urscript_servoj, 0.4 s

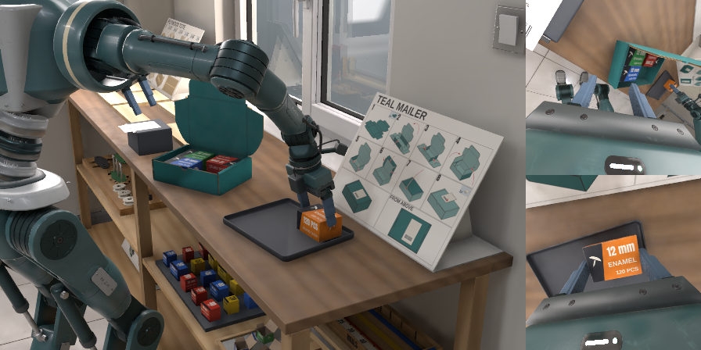R joints 60 90 -96 101 69 -44 44, 352 -530 53, 23 -11 -97, -38 -92 2, 85. L joints 84 48 -98 99 105 -55 46, 473 123 175, 2 -51 -86, 5 -86 51, 58. Torso joints 397. Base. Camera -821 -1225 669, 76 55 -36, 58 -81 -1
servoj([1.0427, 1.5794, -1.6754, 1.7560, 1.2091, -0.7611, 0.7595]) # right
rq_move(58) # right
servoj([1.4665, 0.8391, -1.7083, 1.7236, 1.8411, -0.9556, 0.8076]) # left
rq_move(121) # left
set_torso([0.397])
set_base([0.000, 0.000, 0.0000])

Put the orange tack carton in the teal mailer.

servoj([1.1744, 1.6886, -1.6155, 1.9107, 1.2630, -0.9477, 0.7072]) # right
rq_move(62) # right
servoj([1.4686, 0.8402, -1.7073, 1.7250, 1.8422, -0.9574, 0.8083]) # left
set_torso([0.396])
set_base([0.000, 0.000, -0.0001])
